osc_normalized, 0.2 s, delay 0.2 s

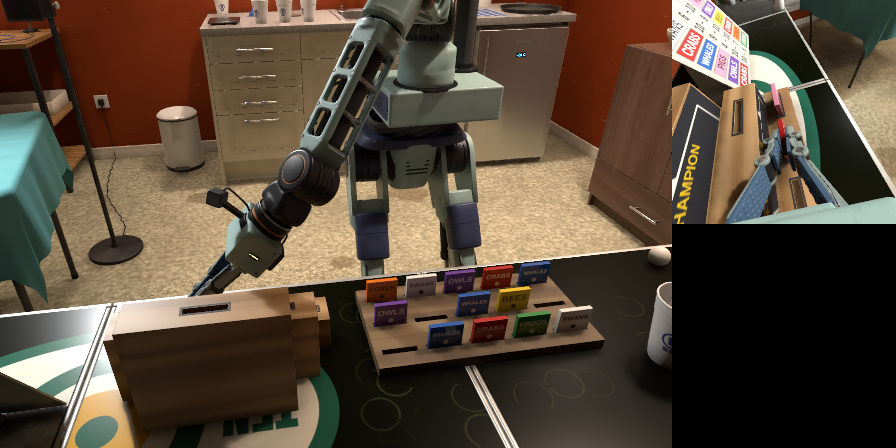R 490 -532 99, -3 -69 -73, -100 4 0, 8. Base. Camera 1135 -416 596, -85 15 -50, 18 98 -2

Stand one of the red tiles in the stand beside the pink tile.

[0.000, 0.000, 0.000, 0.000, 0.000, 0.000, 1.00, 0.000, 0.000, 0.000]
